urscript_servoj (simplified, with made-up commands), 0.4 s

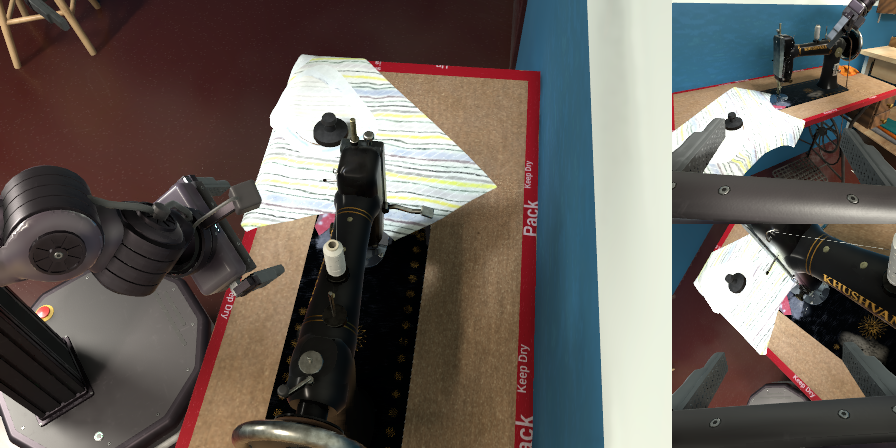R joints 71 134 -72 125 -48 34 -73, 327 -455 239, 55 35 -76, 1 -91 -41, 110. L joints -17 36 22 141 -69 18 -134, 345 88 249, 26 -94 -20, -97 -25 -7, 110. Torso joints 684. Camera 224 -899 851, 26 52 -82, 83 -56 -9
right: servoj([1.2401, 2.3401, -1.2593, 2.1893, -0.8321, 0.5974, -1.2806])
right: rq_move(0)
left: servoj([-0.2928, 0.6301, 0.3852, 2.4549, -1.2069, 0.3179, -2.3367])
left: rq_move(0)
set_torso([0.684])

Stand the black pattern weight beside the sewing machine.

right: servoj([1.2497, 2.3145, -1.2859, 2.2244, -0.7992, 0.5240, -1.2498])
left: servoj([-0.2937, 0.6306, 0.3851, 2.4553, -1.2070, 0.3173, -2.3361])
